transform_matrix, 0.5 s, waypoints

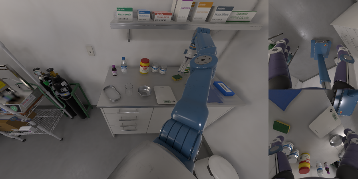R 279 -790 252, 2 12 -99, -11 99 11, 126, tips 0 -88 137, 12 86 139, -12 86 139. L 659 225 205, 0 0 -100, 0 -100 0, 126, tips 0 75 145, 12 -74 147, -12 -74 147. Camera 135 -60 629, 48 -52 -70, -72 -69 1
right matrix: -0.994 -0.111 0.017 0.279 -0.108 0.987 0.115 -0.790 -0.030 0.113 -0.993 0.252; gripper: 0.126; thumb: 0.000 -0.088 0.137; index: 0.012 0.086 0.139; middle: -0.012 0.086 0.139
left matrix: 1.000 -0.001 -0.001 0.659 -0.001 -1.000 -0.001 0.225 -0.001 0.001 -1.000 0.205; gripper: 0.126; thumb: 0.000 0.075 0.145; index: 0.012 -0.074 0.147; middle: -0.012 -0.074 0.147

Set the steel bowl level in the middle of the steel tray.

right matrix: -0.895 -0.428 -0.126 0.374 -0.443 0.886 0.135 -0.699 0.054 0.176 -0.983 0.157; thumb: 0.000 -0.086 0.139; index: 0.012 0.084 0.140; middle: -0.012 0.084 0.140
left matrix: 1.000 -0.001 0.000 0.660 -0.001 -1.000 -0.001 0.225 0.000 0.001 -1.000 0.204
